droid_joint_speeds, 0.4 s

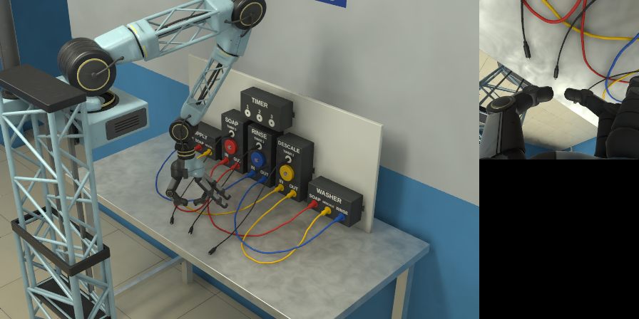R joints 18 73 17 132 51 -33 -10, 392 -27 105, -6 -15 -99, 68 -73 7, 18, tips 0 -22 158, 30 124 157, 0 19 160, -30 119 162. Torso joints 904. Camera -898 -1564 1382, 62 62 -48, 71 -71 0

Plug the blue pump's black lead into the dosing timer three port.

[0.09, 0.16, 0.00, -0.08, -0.11, -0.06, 0.16, 0.89, 0.000, 0.000, 0.000, 0.000, 0.000, 0.000, 0.000, 0.000, 0.000, 0.000, 0.000, 0.000, 0.000]
